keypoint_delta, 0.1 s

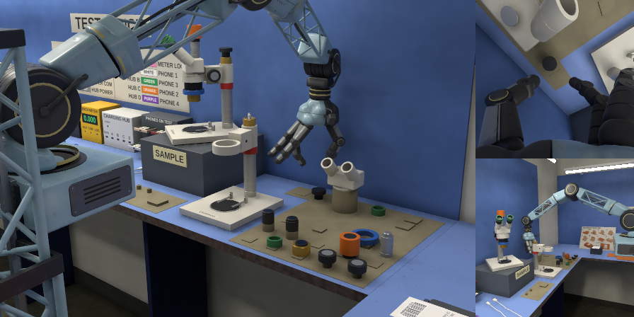R 217 476 1574, -4 100 0, -98 -4 -20, 56, tips 0 -41 176, 30 120 161, 0 39 178, -30 122 159. Base. Camera 599, 0 29 96, 100 2 0

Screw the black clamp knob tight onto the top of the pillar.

R504529497502500517505501480t500500500i500503497m500500500r500503497 B500500500
